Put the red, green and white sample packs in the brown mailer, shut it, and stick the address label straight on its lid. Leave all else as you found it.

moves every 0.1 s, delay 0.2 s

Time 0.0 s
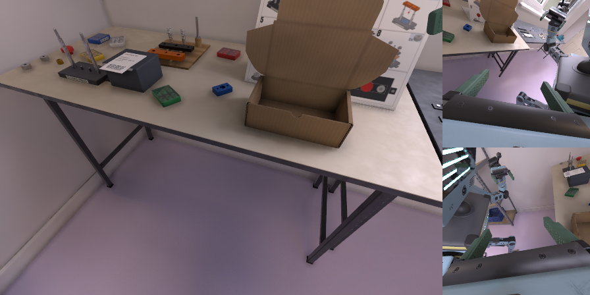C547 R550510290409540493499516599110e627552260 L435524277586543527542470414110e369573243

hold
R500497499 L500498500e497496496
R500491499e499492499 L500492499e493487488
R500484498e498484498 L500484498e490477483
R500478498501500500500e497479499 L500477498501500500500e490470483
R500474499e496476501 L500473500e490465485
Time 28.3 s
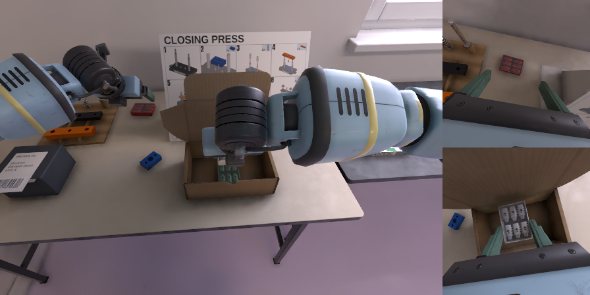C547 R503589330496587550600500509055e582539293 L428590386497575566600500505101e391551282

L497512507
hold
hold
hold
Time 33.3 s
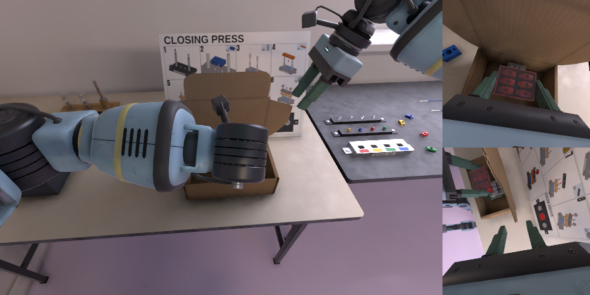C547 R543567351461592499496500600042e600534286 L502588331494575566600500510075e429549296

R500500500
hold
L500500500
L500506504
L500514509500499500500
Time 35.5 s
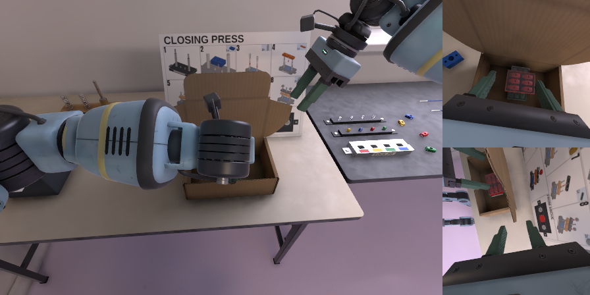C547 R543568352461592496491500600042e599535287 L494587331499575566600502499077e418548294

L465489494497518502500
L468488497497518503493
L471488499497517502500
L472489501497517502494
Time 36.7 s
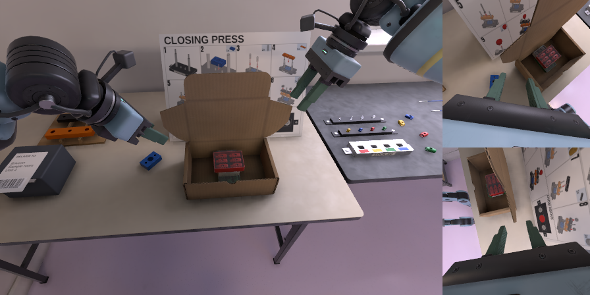C547 R543568352461592497491500600042e599535287 L461574333538584540568504427041e376538271

L492494512498518502500
L494495512498518502500
L495496513498518501500
L496496513499518501500
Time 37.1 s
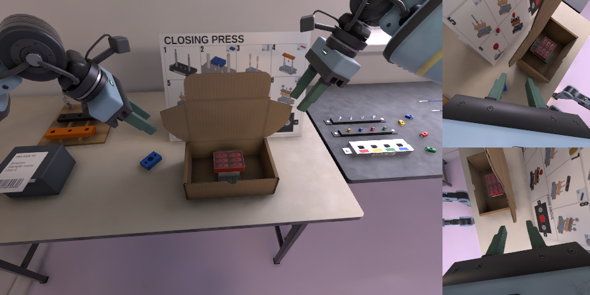C547 R543568352461592497491500600042e599535287 L458571338545586525545503411041e378538272

L497496513499518501500
R500500500500499500500 L498497512499517501500
L498498510499514501500
L499499508499510501500
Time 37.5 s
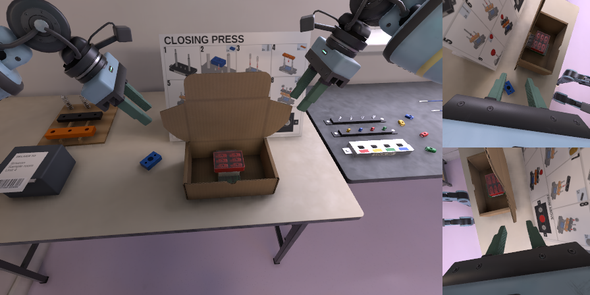C547 R543568352461592496490500600042e599535287 L456569343549586511520501402041e383539278

hold
L500500501500501500500
hold
hold
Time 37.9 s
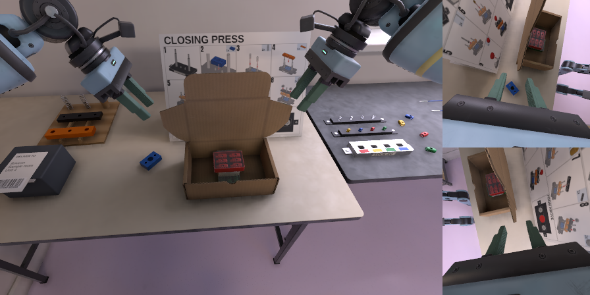C547 R543568352461592496490500599042e598535287 L456569345550587505511500401041e387539280

R496509499500500500494 L506507500500501500495
R491518498500500500484 L513515500500502500485
R490524498 L515520500
R490523499500500500493 L514521500500501500492
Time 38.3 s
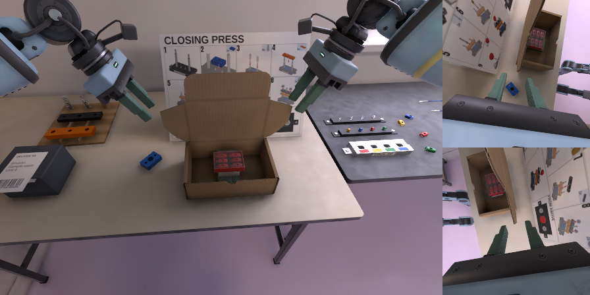C547 R541572351461592496490500599025e598537287 L458572345550587504510500400026e388540281

R491521498 L512519500e505505503
R492517499 L509516500
R496510500 L505509500
hold
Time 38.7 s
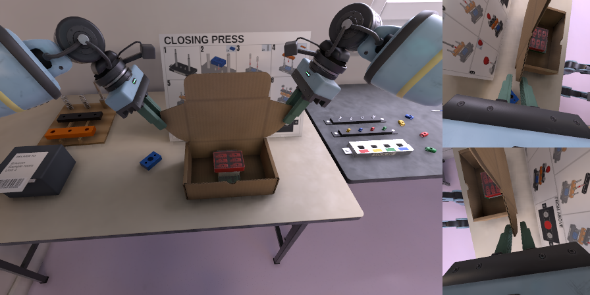C547 R537581351461592496490500599018e598541287 L463580345550587504509500400018e390543282

hold
R500499499500500500482 L500500500501500500482
hold
L500500500500500500500
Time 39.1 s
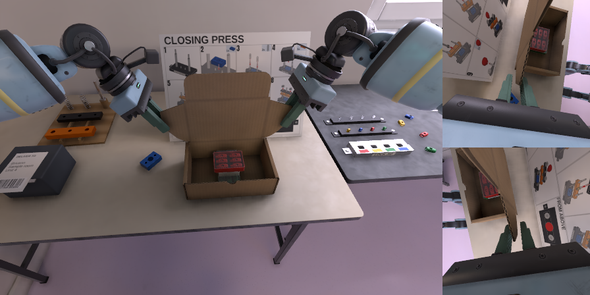C547 R537581351461592496490500599014e598542288 L464581345550587504509500400014e390543282

hold
hold
hold
R500500499500505500500 L500500498500495500500
R500500497500510499500 L500500496500490500500
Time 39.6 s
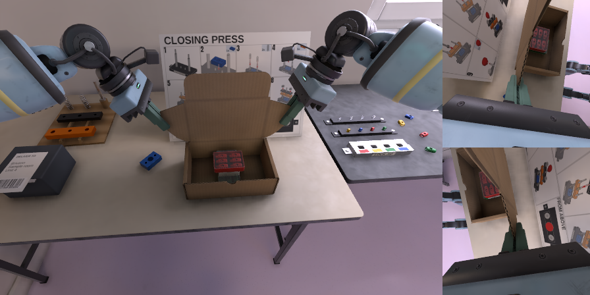C547 R537581351461592496490500599002e598542287 L464581345550587504509500400002e390543282

R500500494500514499500 L501500494500486500500
R500500493500517500500 L502500493500484500500
R499500493500518500500 L503500492500482500500
R499500493499518499500e512495493 L503500492500482500500
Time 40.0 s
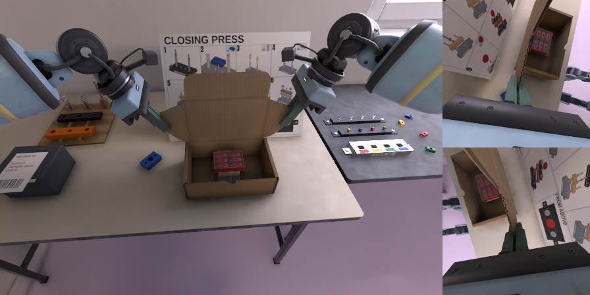C547 R537581349461592501503500600002e601542286 L464581344549587511521500402002e387543281

R498500493499518499500e510493494 L503500492500482500500
R498500493500519499500 L504501493500482500500
R497501494500519499500 L505501493500482500500
R497501494499519499500 L505501493500481500500
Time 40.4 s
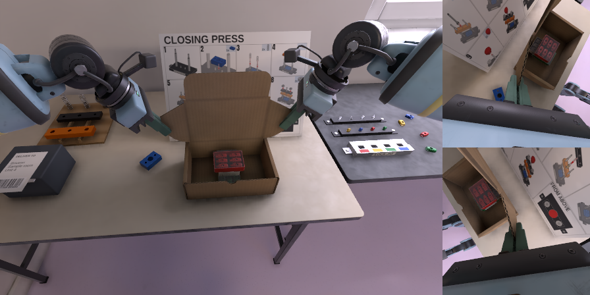C547 R536581346462592512529500596002e607540282 L465581340544587523547500411002e384542278

R496500494499519499500 L505501494499482500500e502493502
R496500494499518499500 L506501495499482500500
R496501495499518499500 L507501495500482500500
R495501495499518499500 L507502495500482500500
